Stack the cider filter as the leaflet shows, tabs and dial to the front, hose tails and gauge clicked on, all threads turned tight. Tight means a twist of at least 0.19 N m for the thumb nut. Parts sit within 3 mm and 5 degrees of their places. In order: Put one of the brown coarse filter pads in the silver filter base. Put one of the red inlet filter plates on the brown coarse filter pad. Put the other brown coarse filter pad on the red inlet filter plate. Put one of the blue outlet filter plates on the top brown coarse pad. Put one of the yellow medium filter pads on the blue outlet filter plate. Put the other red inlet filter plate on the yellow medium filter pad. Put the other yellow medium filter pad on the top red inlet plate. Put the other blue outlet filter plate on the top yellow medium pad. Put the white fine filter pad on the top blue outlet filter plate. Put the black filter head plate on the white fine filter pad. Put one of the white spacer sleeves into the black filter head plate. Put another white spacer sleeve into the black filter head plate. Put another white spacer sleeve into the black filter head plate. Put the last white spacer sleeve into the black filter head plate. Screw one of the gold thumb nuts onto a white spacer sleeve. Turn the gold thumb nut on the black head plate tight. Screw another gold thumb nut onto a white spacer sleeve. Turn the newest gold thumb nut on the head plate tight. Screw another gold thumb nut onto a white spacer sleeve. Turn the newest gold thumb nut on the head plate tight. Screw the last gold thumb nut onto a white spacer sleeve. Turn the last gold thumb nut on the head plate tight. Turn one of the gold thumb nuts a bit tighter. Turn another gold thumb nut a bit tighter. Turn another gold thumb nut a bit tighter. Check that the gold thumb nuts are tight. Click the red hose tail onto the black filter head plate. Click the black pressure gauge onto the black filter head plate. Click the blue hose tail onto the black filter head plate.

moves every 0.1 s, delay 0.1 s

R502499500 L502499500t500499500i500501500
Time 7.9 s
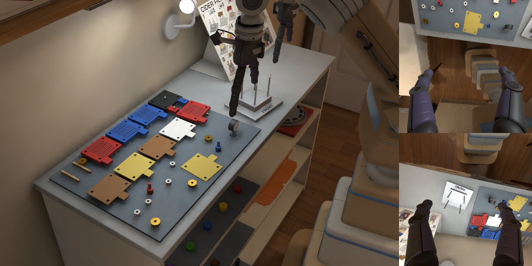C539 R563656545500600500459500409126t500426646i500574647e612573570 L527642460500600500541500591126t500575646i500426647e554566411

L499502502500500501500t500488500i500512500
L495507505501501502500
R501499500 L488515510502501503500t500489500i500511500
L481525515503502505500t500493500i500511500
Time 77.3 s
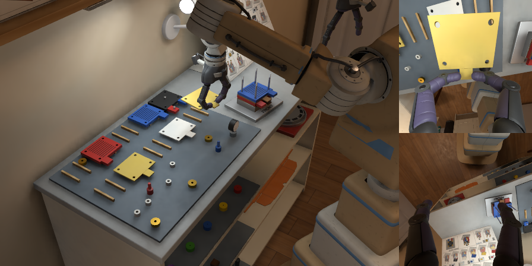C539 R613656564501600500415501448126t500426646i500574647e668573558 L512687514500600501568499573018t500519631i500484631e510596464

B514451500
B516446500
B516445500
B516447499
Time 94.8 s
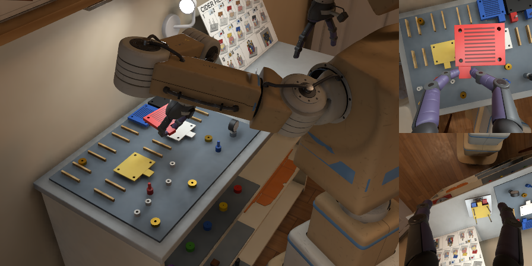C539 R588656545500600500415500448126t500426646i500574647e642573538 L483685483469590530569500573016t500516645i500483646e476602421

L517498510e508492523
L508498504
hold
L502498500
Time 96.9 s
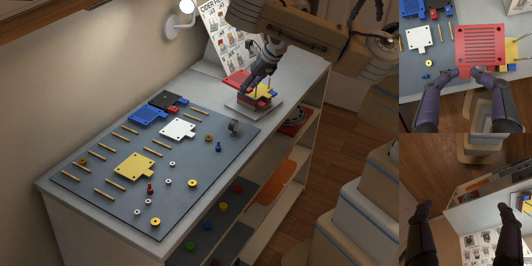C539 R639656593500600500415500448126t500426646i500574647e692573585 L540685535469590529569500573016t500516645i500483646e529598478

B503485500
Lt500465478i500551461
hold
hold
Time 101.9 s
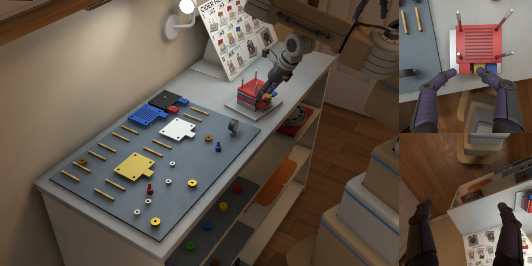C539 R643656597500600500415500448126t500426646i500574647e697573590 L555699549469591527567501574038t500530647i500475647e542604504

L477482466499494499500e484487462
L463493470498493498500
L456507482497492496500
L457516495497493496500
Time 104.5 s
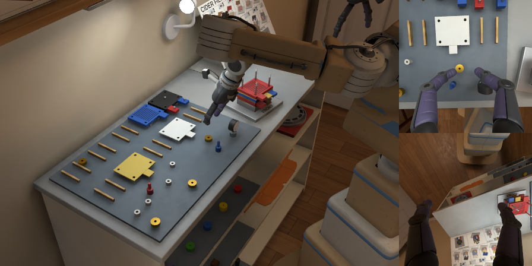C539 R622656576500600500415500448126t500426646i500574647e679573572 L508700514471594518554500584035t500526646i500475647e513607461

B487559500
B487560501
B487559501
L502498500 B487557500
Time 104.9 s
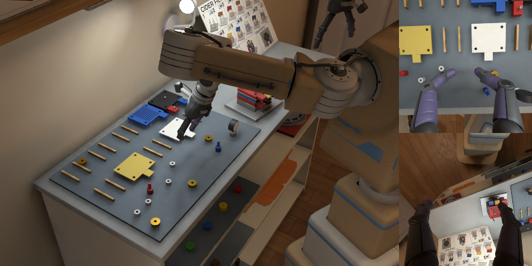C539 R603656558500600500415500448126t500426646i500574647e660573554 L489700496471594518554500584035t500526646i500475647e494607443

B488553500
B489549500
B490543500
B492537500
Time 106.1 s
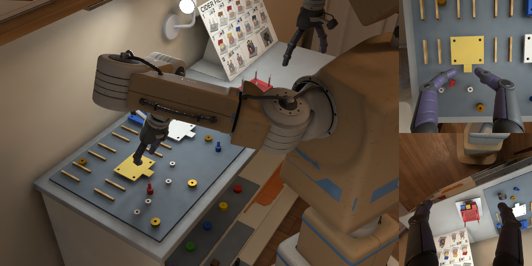C539 R577656533500600500415500447126t500426646i500574647e632573527 L464700471471594518554500584035t500526646i500475647e466607415

hold
hold
L502499500
L502503500
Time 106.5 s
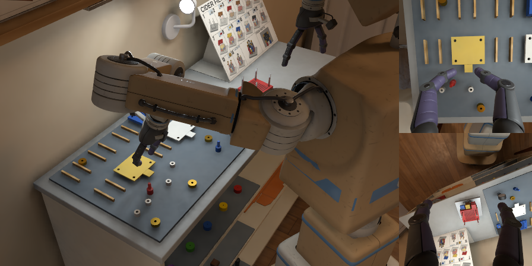C539 R577656533500600500415500447126t500426646i500574647e632573527 L464700471471594518554500584035t500526646i500475647e466607415

L502509501
L503519503500501500500
L504527504
L504526503
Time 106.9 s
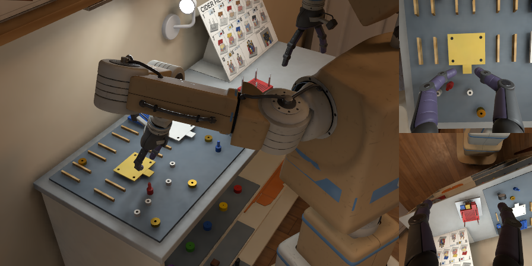C539 R577656533500600500415500448126t500426646i500574647e632573527 L465707472472594518555500584035t500526646i500475647e466610417

L503519501
L502513500e499515501
L501508499
L501504499
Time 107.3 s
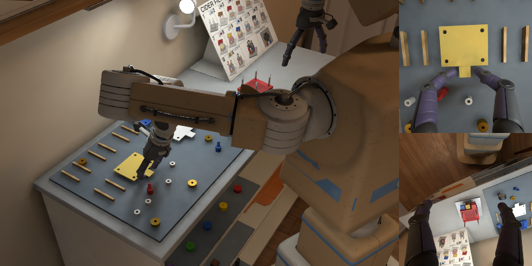C539 R577656533500600500415500448126t500426646i500574647e632573527 L465716473472594518555500584035t500526646i500475647e466618420

hold
L502498499
Lt500494500i500505500
hold
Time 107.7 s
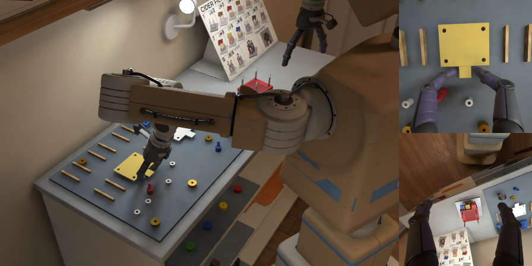C539 R577656533500600500415500448126t500426646i500574647e632573527 L465716473472594519555500584034t500526646i500475647e466618420

Lt500494500i500505500
Lt500494500i500505500
Lt500494500i500505500
Lt500499500i500501500
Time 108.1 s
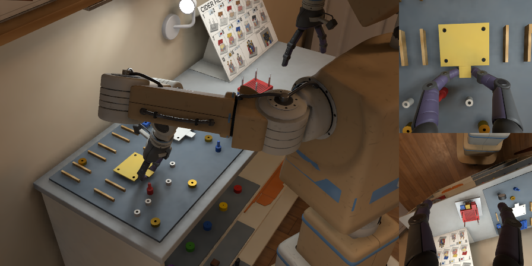C539 R577656533500600500415500448126t500426646i500574647e632573527 L465716473472594519555500584022t500518647i500480647e466618420

Lt500486494i500522491
Lt500472484i500541475
Lt500463475i500551461
Lt500464477i500550463
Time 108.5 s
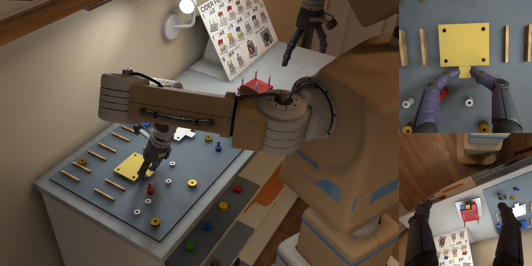C539 R577656533500600500415500448126t500426646i500574647e632573527 L465716473472594519555500584017t500516645i500482646e466618420

Li500550462
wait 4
L501498499
L500498499
hold
hold
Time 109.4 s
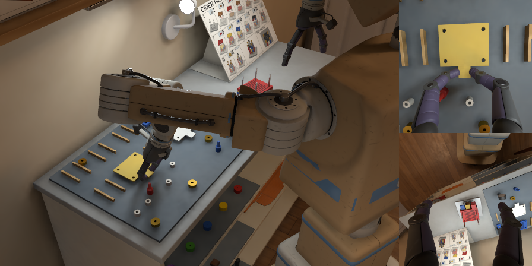C539 R577656533500600500415500448126t500426646i500574647e632573527 L465716472472594519555500584016t500515645i500482646e466618419

hold
L502493500
L502486500
L501476499
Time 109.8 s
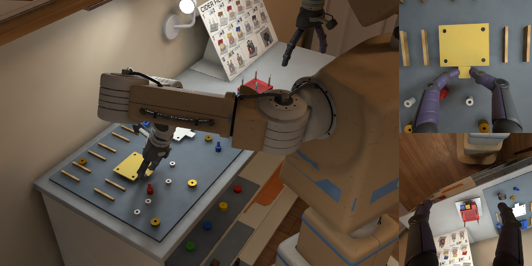C539 R577656533500600500415500448126t500426646i500574647e632573527 L465714472472594519555500584016t500515645i500482646e466618419

L501468499
L504458501500501500500
L508452502500503501500
L517456504501509502500
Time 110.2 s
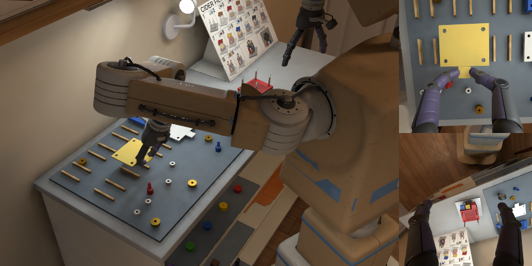C539 R577656533500600500415500447126t500426646i500574647e632573527 L466700473472594520556499583016t500515645i500482646e466611416

L526465507501513502500
L532477512500511502500e509478520
L532486516500506501500e513477530
L526492514
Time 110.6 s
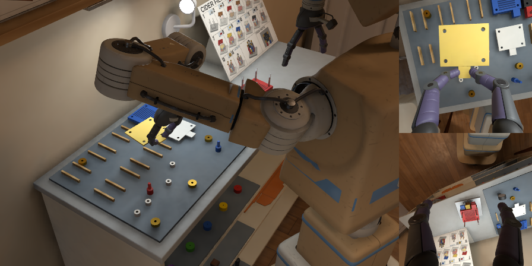C539 R577656533500600500415500448126t500426646i500574647e632573527 L476687477472593525568500573016t500515645i500482646e468602418

L517495509
L509498503
hold
hold
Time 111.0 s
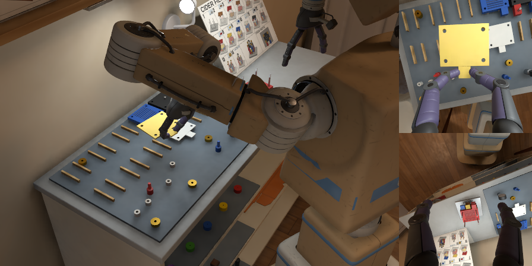C539 R577656533500600500415500447126t500426646i500574647e632573527 L482686480473593525568500573016t500515645i500482646e471597426

hold
hold
B501495500
B503486500
B505476500
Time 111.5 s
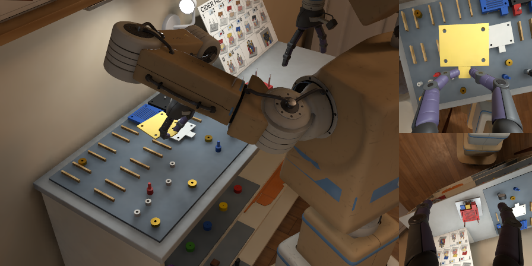C539 R578656534501600500415501447126t500426646i500574647e634573529 L483686481473593526568500573016t500515645i500482646e473597428

B508466500
B510457500
B511450499
B512443499
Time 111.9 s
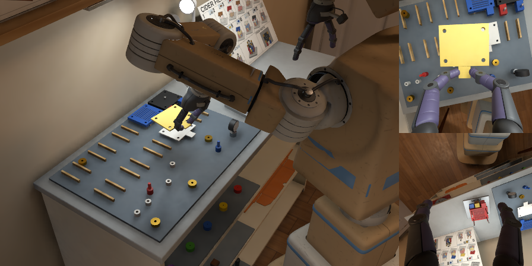C539 R588656544500600500415500448126t500426646i500574647e643573538 L493686491473593525569500573016t500515645i500482646e482597437

B513440500
B514435500
B515433499
B515434499
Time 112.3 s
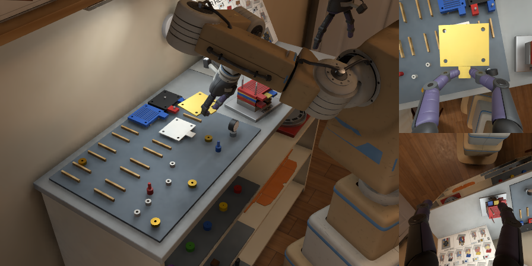C539 R607656562500600500415500448126t500426646i500574647e662573556 L512686509473593526569500573016t500515645i500482646e502597456

B514435499
B513440499
B512444500
R501499499 B510453500
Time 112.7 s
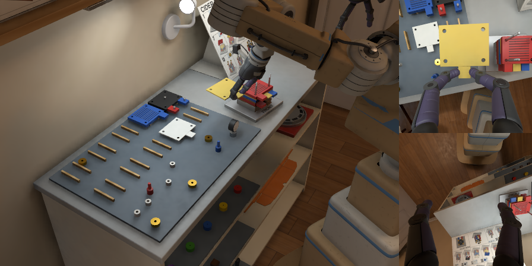C539 R629656582500600500415500448126t500426646i500574647e683573576 L533686530473593526569500573016t500515645i500482646e522598476

B509460500
B507469500
B504478500
B502489500
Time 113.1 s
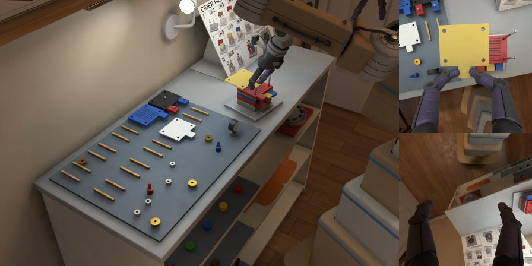C539 R643656596500600500415500448126t500426646i500574647e697573590 L548686543473593525569500573016t500515645i500482646e537598489

hold
hold
hold
hold
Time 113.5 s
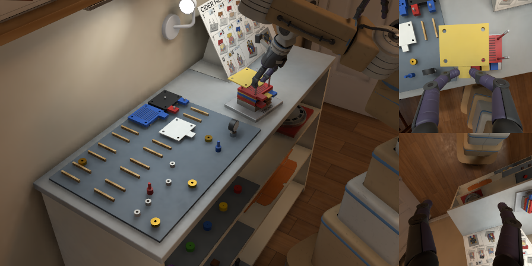C539 R643656596500600500415500448126t500426646i500574647e698573590 L548686544473593526569500573016t500515645i500482646e537598490

hold
hold
hold
L504499502
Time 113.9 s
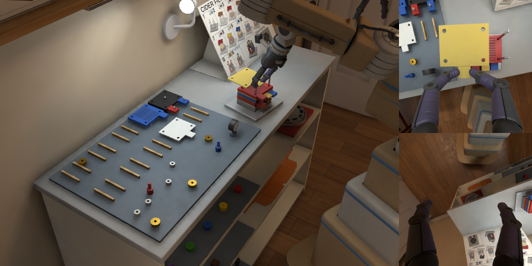C539 R644656597500600500415500448126t500426646i500574647e698573590 L548686544473593526569500573016t500515645i500482646e537598490

L507499506t500466479i500551461
L513500513499499501500
L517500518e516494529
L519500520499499501500e520490530
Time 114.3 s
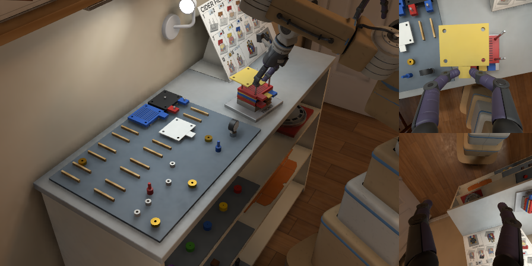C539 R643656596500600500415500448126t500426646i500574647e698573590 L552686548472593525568501573016t500515645i500482646e541596498

L517500518e519494526
L514501514
L509503508500500500500
L504504503
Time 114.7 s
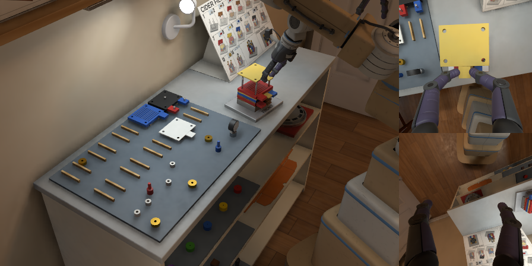C539 R644656597500600500415500448126t500426646i500574647e698573590 L558687555471593523568502574016t500515645i500482646e547594506

L502505501
hold
hold
L501498499
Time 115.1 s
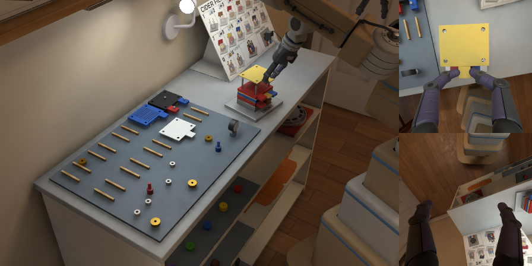C539 R644656596500600500415500448126t500426646i500574647e698573590 L558689556471593523568502574016t500515645i500482646e548596508

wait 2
L501499499
L501500499
L501502499
L501504499
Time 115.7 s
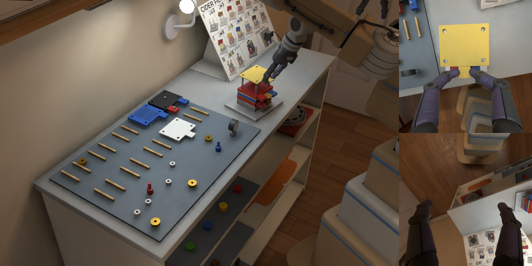C539 R644656597500600500415500448126t500426646i500574647e698573590 L558690556471593523568502574016t500515645i500482646e547596508

L501507499
L501510499
L501514500
L501517499
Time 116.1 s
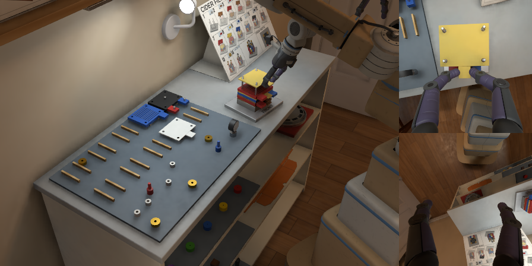C539 R644656596500600500415500448126t500426646i500574647e698573590 L558695556471593523568502574016t500515645i500482646e547600509

L501514499
L501509499t500473486i500542474
L501503499500500501500t500490496i500517494
L502500499t500501500i500499500
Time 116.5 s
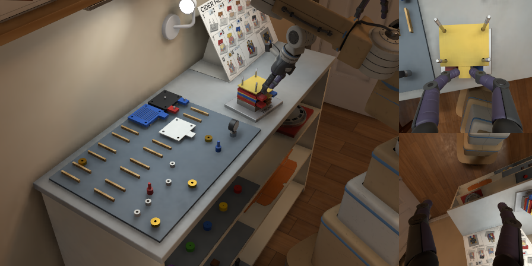C539 R644656596500600500415500448126t500426646i500574647e698573590 L558700556471593523568502574017t500515645i500482646e547603510

Lt500503500i500497500
Lt500504500i500496500
Lt500508500i500494500
Li500493500
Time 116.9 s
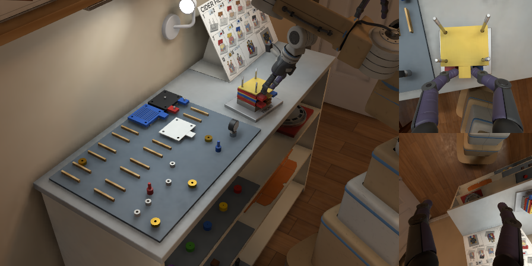C539 R644656597500600500415500448126t500426646i500574647e698573590 L559700556471593523568503574024t500520645i500479646e548604511

hold
Li500493501
hold
hold
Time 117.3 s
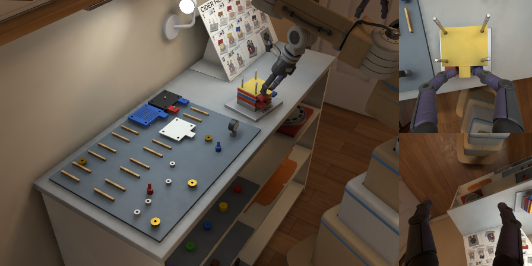C539 R644656597500600500415500448126t500426646i500574647e698573590 L559700556471593523568503574035t500526645i500474646e548604511

hold
L504493496i500497501
L506486492t500497501i500502501
L502480482500499500500i500504500
L494477471500497500500i500505500
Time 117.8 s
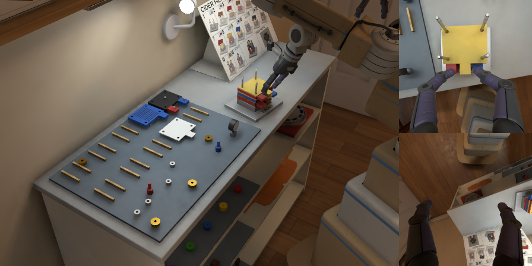C539 R644656597500600500415500448126t500426646i500574647e698573590 L560697555471593523568503574037t500525646i500471647e548602510

L483481464500497500500t500496499i500506499
L473486462500497500500t500500499i500503500
L464491468499496500500t500501500e478498454
L458495477499496500500e481502454
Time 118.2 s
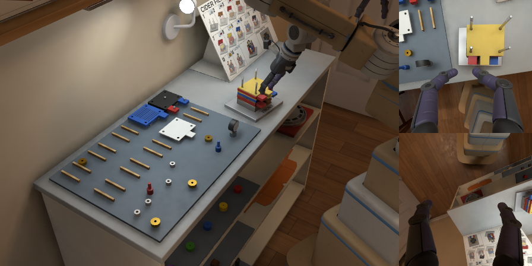C539 R644656596500600500415500448126t500426646i500574647e698573590 L551689539470593522564502577027t500522646i500478647e538596491

L453500488499497500500e484510459
L451504498500497499500e489513470
L449506503e492515479
L450506504500498500500e493519485
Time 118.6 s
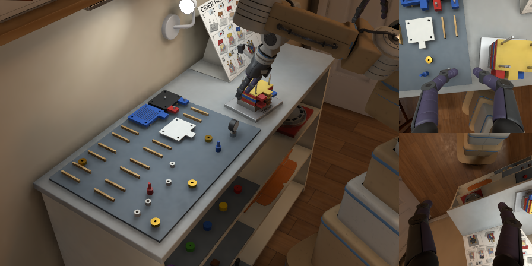C539 R643656596500600500415500448126t500426646i500574647e698573590 L533690535470593520561502579029t500523646i500478647e533600478

L450507504500498500500e495518491
L450507505501498500500
L451505505501498501500
L451505505501498501500e499514510
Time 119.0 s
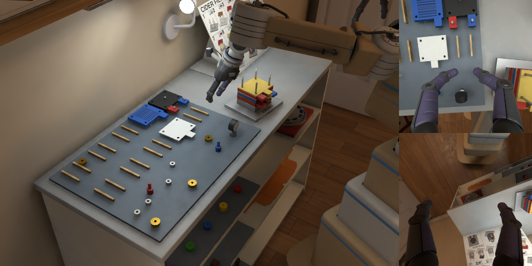C539 R643656596500600500415500448126t500426646i500574647e698573590 L507694537471594519558501581029t500523646i500478647e531607474

L452506505501498500500e501512516
L452507505e503511524
L453506506501498501500
L458505506
